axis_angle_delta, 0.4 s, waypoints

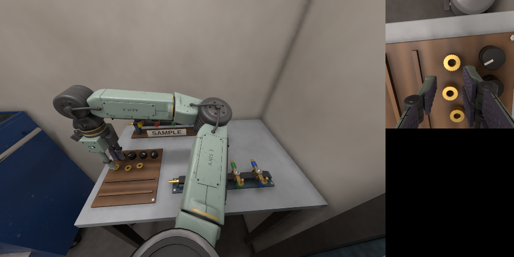R 608 167 63, -1 0 -100, 95 -33 0, 32. Base. Camera 237 -26 468, 73 -23 -64, -30 -95 0

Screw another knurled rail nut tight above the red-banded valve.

position: 0.8 1.5 -1.7; rotation: 0.10 -0.01 0.99 5.3
base: -0.1 0.0 0.0
